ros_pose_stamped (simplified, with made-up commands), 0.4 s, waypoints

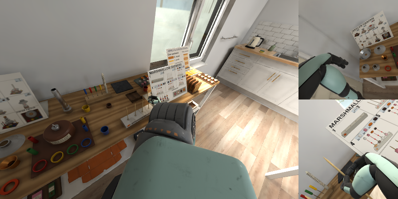R 191 -590 123, 98 19 3, 19 -98 -7, 0, tips 14 32 90, 16 43 92, 5 37 56. L 414 145 519, 0 0 -100, -100 0 0, 81, tips 13 10 103, 18 -89 104, 3 -90 105. Base. Head -73 42. Camera 68 -80 617, 15 -71 -69, -95 -30 10
right_pose: {position: {x: 0.1912, y: -0.5901, z: 0.1225}, orientation: {x: -0.694, y: -0.040, z: -0.713, w: 0.093}}
right_gripper: {position: 0.0000}
right_thumb: {thumb_x: 0.0145, thumb_y: 0.0320, thumb_z: 0.0901}
right_index: {index_x: 0.0159, index_y: 0.0430, index_z: 0.0916}
right_middle: {middle_x: 0.0054, middle_y: 0.0366, middle_z: 0.0560}
left_pose: {position: {x: 0.4139, y: 0.1453, z: 0.5186}, orientation: {x: -0.708, y: 0.707, z: 0.000, w: 0.001}}
left_gripper: {position: 0.0806}
left_thumb: {thumb_x: 0.0127, thumb_y: 0.0103, thumb_z: 0.1033}
left_index: {index_x: 0.0178, index_y: -0.0891, index_z: 0.1043}
left_middle: {middle_x: 0.0035, middle_y: -0.0895, middle_z: 0.1052}
base: {forward: 0.0000, left: 0.0000, turn_left: 0.000}
head: {pan: -1.268, tilt: 0.737}

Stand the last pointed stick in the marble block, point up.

right_pose: {position: {x: 0.1940, y: -0.5922, z: 0.1178}, orientation: {x: -0.694, y: -0.040, z: -0.713, w: 0.094}}
right_thumb: {thumb_x: 0.0147, thumb_y: 0.0346, thumb_z: 0.0889}
right_index: {index_x: 0.0169, index_y: 0.0408, index_z: 0.0897}
right_middle: {middle_x: 0.0053, middle_y: 0.0366, middle_z: 0.0559}
left_pose: {position: {x: 0.4141, y: 0.1452, z: 0.5187}, orientation: {x: -0.708, y: 0.707, z: 0.000, w: 0.001}}
